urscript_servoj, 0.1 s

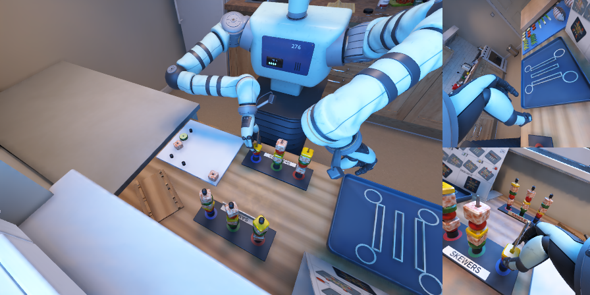R joints 74 38 -69 126 63 -96 138, 424 36 81, -1 41 -91, 100 2 0, 16, tips 13 18 104, 13 57 106, 6 36 57. L joints 130 54 -129 85 -104 126 -67, 496 295 200, -4 -2 -100, 55 -84 0, 27, tips 13 -12 105, 13 -67 105, 5 -37 62. Torso joints 227. Base. Camera 857 199 634, -52 -38 -77, -51 86 -8
servoj([1.2909, 0.6690, -1.2040, 2.1971, 1.0993, -1.6837, 2.4072]) # right
rq_move(204) # right
set_thumb([0.013, 0.018, 0.104]) # right
set_index([0.013, 0.057, 0.106]) # right
set_middle([0.006, 0.036, 0.057]) # right
servoj([2.2699, 0.9423, -2.2481, 1.4828, -1.8231, 2.1942, -1.1691]) # left
rq_move(169) # left
set_thumb([0.013, -0.012, 0.105]) # left
set_index([0.013, -0.067, 0.105]) # left
set_middle([0.005, -0.037, 0.062]) # left
set_torso([0.227])
set_base([0.000, 0.000, 0.0000])

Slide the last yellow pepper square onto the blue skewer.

servoj([1.2915, 0.6692, -1.2036, 2.1973, 1.1009, -1.6847, 2.4082]) # right
rq_move(250) # right
set_thumb([0.014, 0.024, 0.103]) # right
set_index([0.014, 0.052, 0.105]) # right
rq_move(168) # left
set_thumb([0.013, -0.011, 0.105]) # left
